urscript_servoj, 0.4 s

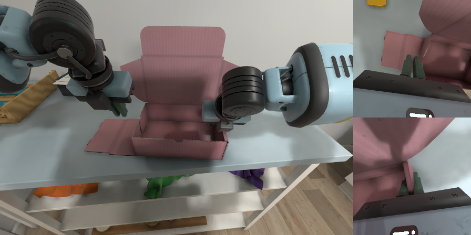R joints 146 32 -108 112 71 -74 89, 575 -124 25, 55 -3 -84, -7 -100 -1, 9. L joints 150 38 -98 110 -88 83 -112, 537 147 101, 37 -2 -93, -6 -100 0, 8. Torso joints 303. Base. Head 0 40. Camera 230 0 333, 77 0 -64, 0 -100 0
servoj([2.5411, 0.5554, -1.8914, 1.9610, 1.2380, -1.2830, 1.5472]) # right
rq_move(234) # right
servoj([2.6171, 0.6619, -1.7054, 1.9202, -1.5304, 1.4490, -1.9482]) # left
rq_move(237) # left
set_torso([0.303])
set_base([0.000, 0.000, 0.0000])
set_head([-0.0011, 0.6919])

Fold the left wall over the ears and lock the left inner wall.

servoj([2.5349, 0.5560, -1.8964, 1.9608, 1.2290, -1.2779, 1.5522]) # right
rq_move(240) # right
servoj([2.5456, 0.7735, -1.7674, 1.7472, -1.3879, 1.5269, -2.2561]) # left
rq_move(244) # left
set_base([0.000, 0.000, -0.0004])
